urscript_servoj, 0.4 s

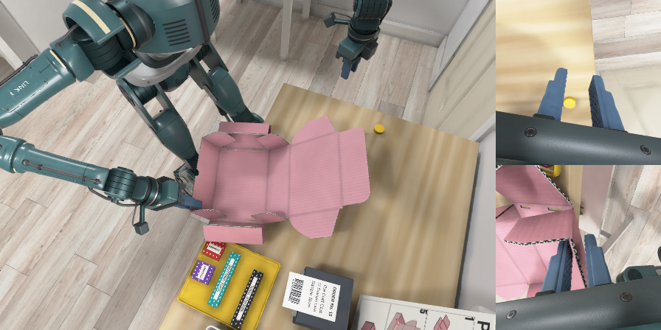R joints 95 93 -121 124 91 -31 -109, 383 -308 48, 44 46 -77, -61 -48 -63, 16. L joints 89 50 -82 102 91 -98 50, 464 231 161, -1 1 -100, 4 100 0, 26. Torso joints 299. Base. Camera 722 -426 865, -34 32 -88, 74 67 -4
servoj([1.6561, 1.6316, -2.1133, 2.1559, 1.5969, -0.5408, -1.8978]) # right
rq_move(219) # right
servoj([1.5494, 0.8648, -1.4296, 1.7717, 1.5844, -1.7041, 0.8691]) # left
rq_move(195) # left
set_torso([0.299])
set_base([0.000, 0.000, 0.0000])

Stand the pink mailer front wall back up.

servoj([1.6451, 1.6063, -2.1214, 2.1459, 1.5743, -0.5174, -1.8713]) # right
